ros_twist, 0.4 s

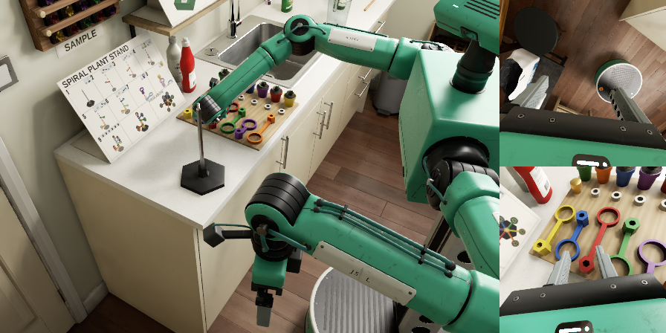R 748 -261 74, 15 -77 -63, -98 -19 0, 42. L 435 547 335, 0 0 -100, 0 -100 0, 110. Base. Camera 415 933 979, 11 -72 -69, -98 -18 3

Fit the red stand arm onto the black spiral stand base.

right_twist: {linear: {x: 0.001, y: 0.002, z: -0.075}, angular: {x: 0.00, y: 0.00, z: 0.00}}
right_gripper: {position: 0.042}
left_twist: {linear: {x: 0.000, y: 0.000, z: 0.000}, angular: {x: 0.00, y: 0.00, z: 0.00}}
left_gripper: {position: 0.110}
cmd_vel: {linear: {x: 0.000, y: 0.000}, angular: {z: 0.000}}
